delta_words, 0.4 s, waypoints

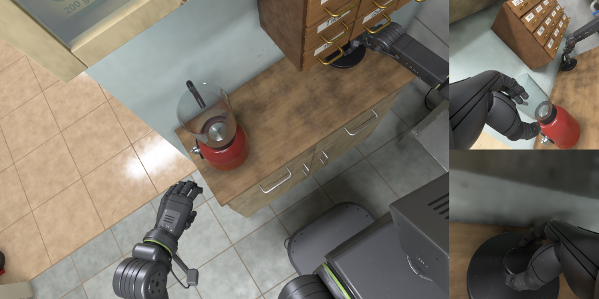R 224 1026 663, -40 91 -1, -4 0 100, 46, tips 13 10 105, 20 68 106, 5 69 105, -8 34 55, -17 33 50. L -197 672 86, 10 93 35, -26 37 -89, 40, tips 13 -13 104, 17 -66 105, 4 -66 105, -10 -66 102, -23 -68 92. Camera 1869, -19 94 28, 98 19 0

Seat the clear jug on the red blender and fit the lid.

R right 6 up 6 near 7 close 18t501520497i499490499m500489498r500500496l500500497 L right 0 open 1t500500500i500500500m500500500r500500500
